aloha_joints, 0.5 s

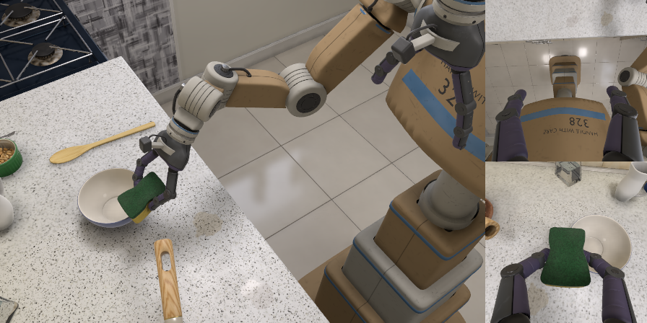R joints 35 9 14 80 -47 -72 118, 602 -338 1028, 65 6 -76, 8 -100 -1, 42, tips 0 -31 146, 0 27 146. L joints 166 -16 -126 74 -25 83 -59, 283 -27 1367, 0 0 -100, 0 -100 0, 126, tips 0 75 146, 0 -74 147. Torso joints 630. Camera 733 207 1805, -35 -51 -79, -83 56 1
[2.890, -0.284, -2.195, 1.298, -0.433, 1.456, -1.027, 1.00, 0.000, 0.075, 0.146, 0.000, -0.074, 0.147, 0.613, 0.150, 0.249, 1.403, -0.817, -1.258, 2.066, 0.33, 0.000, -0.031, 0.146, 0.000, 0.027, 0.146, 0.630]

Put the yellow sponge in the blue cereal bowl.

[2.892, -0.281, -2.193, 1.302, -0.434, 1.456, -1.027, 1.00, 0.000, 0.075, 0.146, 0.000, -0.074, 0.147, 0.782, 0.297, 0.121, 1.009, -0.564, -1.049, 1.942, 0.21, 0.000, -0.027, 0.145, 0.000, 0.019, 0.145, 0.630]
